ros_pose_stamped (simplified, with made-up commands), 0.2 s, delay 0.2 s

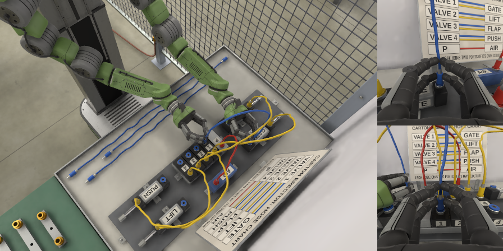R 687 44 102, 100 0 1, 0 -100 0, 0, tips 18 -6 147, 18 8 147, -18 12 146, -18 -11 146. L 810 176 102, 97 -25 1, -25 -97 1, 0, tips 18 6 147, 18 -10 148, -18 -12 146, -18 11 145. Base. Camera 948 -294 1159, -29 28 -91, 67 74 1
right_pose: {position: {x: 0.6871, y: 0.0437, z: 0.1021}, orientation: {x: 0.703, y: -0.002, z: 0.711, w: 0.001}}
right_gripper: {position: 0.0000}
right_thumb: {thumb_x: 0.0180, thumb_y: -0.0062, thumb_z: 0.1472}
right_index: {index_x: 0.0184, index_y: 0.0076, index_z: 0.1475}
right_middle: {middle_x: -0.0184, middle_y: 0.0120, middle_z: 0.1463}
right_ring: {ring_x: -0.0184, ring_y: -0.0110, ring_z: 0.1458}
left_pose: {position: {x: 0.8100, y: 0.1761, z: 0.1017}, orientation: {x: 0.697, y: -0.088, z: 0.705, w: 0.094}}
left_gripper: {position: 0.0000}
left_thumb: {thumb_x: 0.0184, thumb_y: 0.0055, thumb_z: 0.1470}
left_index: {index_x: 0.0184, index_y: -0.0102, index_z: 0.1477}
left_middle: {middle_x: -0.0184, middle_y: -0.0121, middle_z: 0.1460}
left_ring: {ring_x: -0.0184, ring_y: 0.0109, ring_z: 0.1455}
base: {forward: 0.0000, left: 0.0000, turn_left: 0.000}

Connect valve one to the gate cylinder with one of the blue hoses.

right_pose: {position: {x: 0.6821, y: 0.0432, z: 0.1030}, orientation: {x: 0.700, y: 0.000, z: 0.714, w: -0.002}}
right_gripper: {position: 0.0039}
right_thumb: {thumb_x: 0.0180, thumb_y: -0.0164, thumb_z: 0.1462}
right_index: {index_x: 0.0184, index_y: 0.0157, index_z: 0.1465}
right_middle: {middle_x: -0.0184, middle_y: 0.0162, middle_z: 0.1464}
right_ring: {ring_x: -0.0184, ring_y: -0.0160, ring_z: 0.1459}
left_pose: {position: {x: 0.8047, y: 0.1775, z: 0.1019}, orientation: {x: 0.697, y: -0.088, z: 0.706, w: 0.094}}
left_gripper: {position: 0.0045}
left_thumb: {thumb_x: 0.0184, thumb_y: 0.0167, thumb_z: 0.1460}
left_index: {index_x: 0.0184, index_y: -0.0164, index_z: 0.1458}
left_middle: {middle_x: -0.0184, middle_y: -0.0162, middle_z: 0.1460}
left_ring: {ring_x: -0.0184, ring_y: 0.0160, ring_z: 0.1455}
base: {forward: 0.0001, left: 0.0000, turn_left: 0.000}
